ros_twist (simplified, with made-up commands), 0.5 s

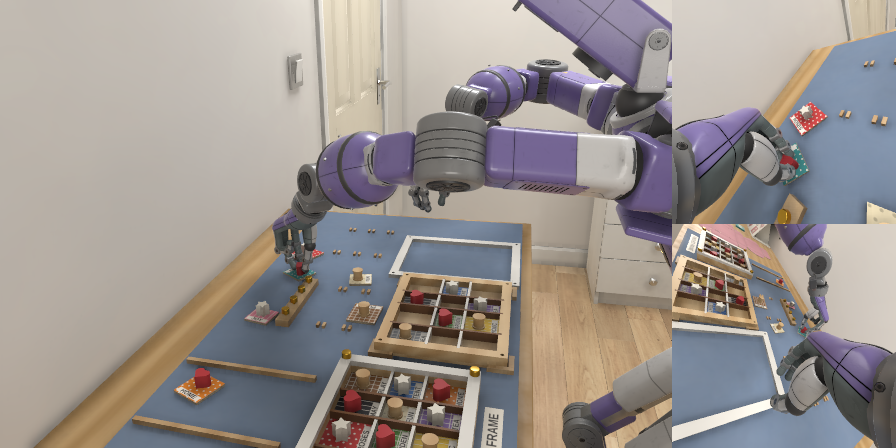R 452 -134 106, -1 -1 -100, 64 77 -1, 29, tips 15 24 124, 24 69 126, 7 69 125, -10 40 66. L 684 69 36, 0 0 -100, -85 53 0, 9, tips 15 -33 125, 24 -56 126, 7 -58 126, -10 -40 65. Base. Camera 289 1052 531, 29 -89 -37, -96 -29 -5

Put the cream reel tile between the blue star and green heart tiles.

right_twist: {linear: {x: 0.003, y: 0.007, z: -0.001}, angular: {x: 0.00, y: 0.00, z: 0.00}}
right_gripper: {position: 0.030}
right_thumb: {thumb_x: 0.000, thumb_y: 0.000, thumb_z: 0.000}
right_index: {index_x: 0.000, index_y: 0.000, index_z: 0.000}
right_middle: {middle_x: 0.000, middle_y: 0.000, middle_z: 0.000}
right_ring: {ring_x: 0.000, ring_y: 0.000, ring_z: 0.000}
left_twist: {linear: {x: -0.037, y: 0.019, z: 0.082}, angular: {x: 0.02, y: 0.00, z: -0.28}}
left_gripper: {position: 0.000}
left_thumb: {thumb_x: 0.000, thumb_y: -0.007, thumb_z: -0.002}
left_index: {index_x: -0.001, index_y: 0.005, index_z: -0.002}
left_middle: {middle_x: 0.000, middle_y: 0.005, middle_z: -0.002}
left_ring: {ring_x: 0.000, ring_y: 0.000, ring_z: -0.009}
cmd_vel: {linear: {x: 0.000, y: 0.000}, angular: {z: 0.000}}
